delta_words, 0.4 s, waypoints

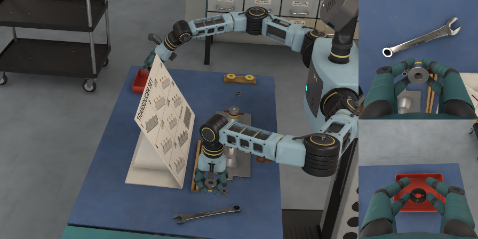R -109 1071 1894, -63 78 8, 14 1 99, 30, tips 18 -23 131, 19 23 131, -19 24 131, -19 -25 131. L 116 1091 1186, 0 100 0, -99 0 12, 12, tips 19 14 129, 19 -14 130, -19 -16 130, -19 16 130. Base. Camera 1164, 1 58 82, 100 -2 0

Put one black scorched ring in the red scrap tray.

R left 9 down 19 away 6 tipaway 1 tipleft 2 open 1t500500500i500500500m500487496r500513497 L up 1 close 12t499496498i500509497m500510496r500490496 B500500500
